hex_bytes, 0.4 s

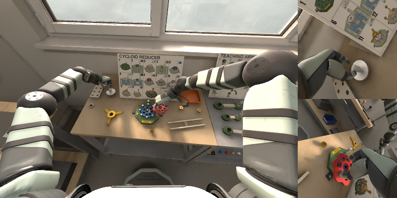R 67 543 357, 0 100 0, -100 0 -9, 19, tips 12 18 104, 12 61 105, 6 38 53, -8 36 47. L -281 573 555, 0 100 0, -34 0 -94, 16, tips 12 -19 104, 13 -60 105, 5 -36 63, -8 -34 56. Base. Head 0 52. Camera 643, 0 79 62, 100 0 0

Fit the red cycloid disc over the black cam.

6F6B2290C7F680275FF518008008008008008008008008008008008007F6803804800800800CDD800800800800800800800800800800800800800800800800800
